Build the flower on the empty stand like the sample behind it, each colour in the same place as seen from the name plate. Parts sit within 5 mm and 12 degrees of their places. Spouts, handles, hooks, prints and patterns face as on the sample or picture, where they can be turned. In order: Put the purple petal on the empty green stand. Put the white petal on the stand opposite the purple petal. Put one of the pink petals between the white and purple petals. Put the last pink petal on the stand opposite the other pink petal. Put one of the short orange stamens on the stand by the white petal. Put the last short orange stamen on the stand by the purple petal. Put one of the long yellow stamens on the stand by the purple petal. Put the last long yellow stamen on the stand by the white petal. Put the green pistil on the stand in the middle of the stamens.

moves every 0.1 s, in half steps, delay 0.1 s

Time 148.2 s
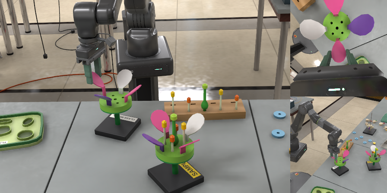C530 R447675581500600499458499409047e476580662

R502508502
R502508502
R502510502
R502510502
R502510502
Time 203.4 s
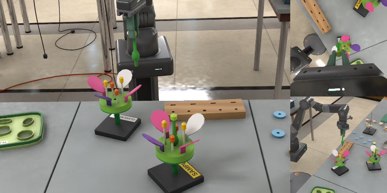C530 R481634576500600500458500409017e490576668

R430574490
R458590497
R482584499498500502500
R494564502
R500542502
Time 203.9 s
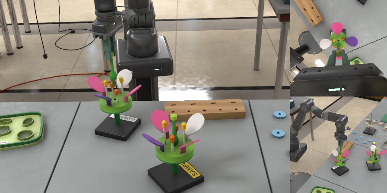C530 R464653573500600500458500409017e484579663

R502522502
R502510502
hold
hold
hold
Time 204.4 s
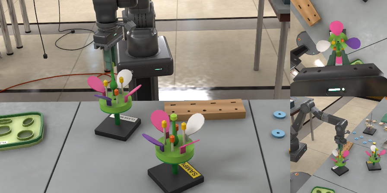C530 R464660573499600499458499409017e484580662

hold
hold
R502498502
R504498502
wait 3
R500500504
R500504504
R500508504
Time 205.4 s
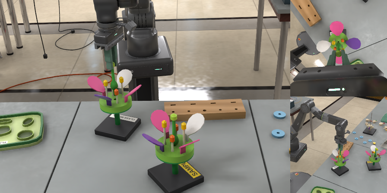C530 R464660573499600499458499409017e484580662

R500510502
R500510502
R500508502
R502508502
R502510502
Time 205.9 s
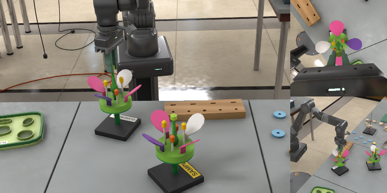C530 R464663573499600499458499409017e484580661

R500510502
R500508502
R500508502
R502510502
R502512502
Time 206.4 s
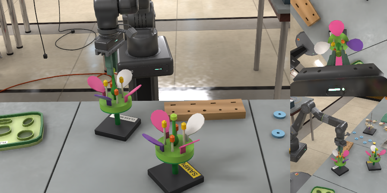C530 R464665573499600499458499409017e484580661

R502512502
R500512502
R500514502
R500514502
R502512502
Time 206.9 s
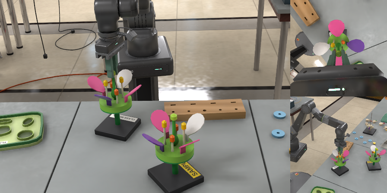C530 R464668573499600499458499409017e484581660

R502510502
hold
hold
R500502504
R500500504500500500510
hold
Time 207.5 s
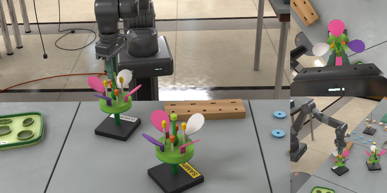C530 R464669573499600499458499409017e484581660

hold
hold
R502496502
R502488502
R500480502
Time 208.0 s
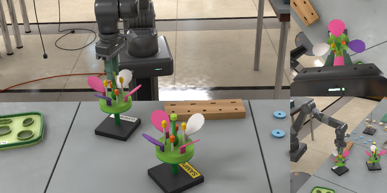C530 R464669573499600499458499409027e484581660

R500470502
R500458502
R502440502
R502428502
R500428502
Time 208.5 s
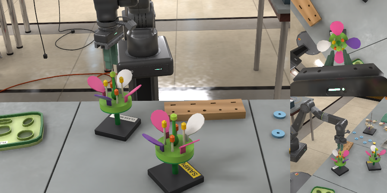C530 R464657573499600499458499409027e484579662

R500438502
R500454502
R500472502
R500486502
hold
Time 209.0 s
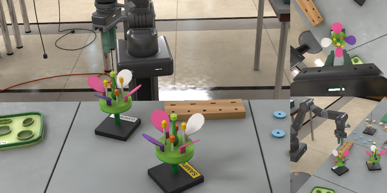C530 R464644573499600499458499409027e484578664

hold
hold
hold
hold
hold
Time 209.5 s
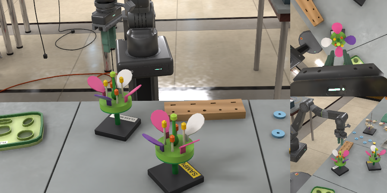C530 R464644573499600499458499409027e484578664

hold
hold
hold
hold
hold
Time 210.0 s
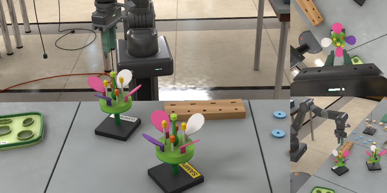C530 R464644573499600499458499409027e484578664

done
